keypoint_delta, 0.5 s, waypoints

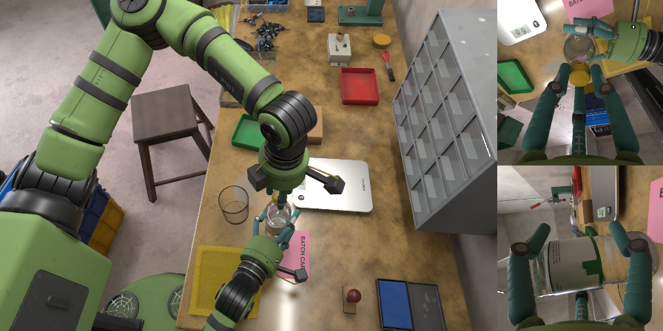R 55 704 290, 51 17 85, 35 85 -39, 81. L 36 560 280, -1 100 0, 3 0 -100, 31. Camera 1507, -4 85 53, 100 5 0

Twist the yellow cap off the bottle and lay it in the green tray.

R500500499501504498497497502 L499497501521500543485500455
